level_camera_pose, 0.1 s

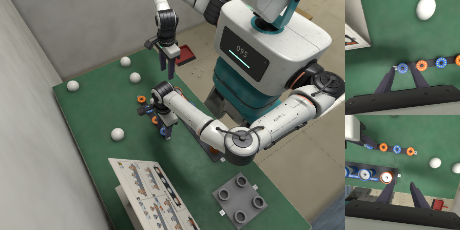R -16 699 668, 0 100 0, -54 0 84, 54. L -26 813 437, 0 100 -1, -54 0 84, 54. Base. Camera 848, 1 85 53, 100 -1 0
R496675417500600500446500584054 L493703359500600499446500584054 B500500500

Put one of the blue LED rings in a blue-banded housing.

L493705359
